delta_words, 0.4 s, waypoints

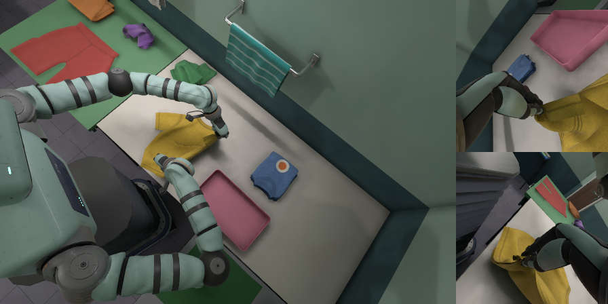R -153 928 234, 0 100 0, -69 0 72, 0, tips 12 33 105, 18 41 105, 3 41 105. L 54 926 367, 0 100 0, -76 0 65, 0, tips 13 -32 105, 19 -41 105, 3 -39 104. Base. Camera 1037, 9 95 31, 100 -10 0

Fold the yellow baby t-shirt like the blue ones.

R right 17 down 36 near 20 ccw 1t506537477i497476486m502489493 L right 17 down 34 near 20 cw 1t505461477i495525485m502510493 B500500500
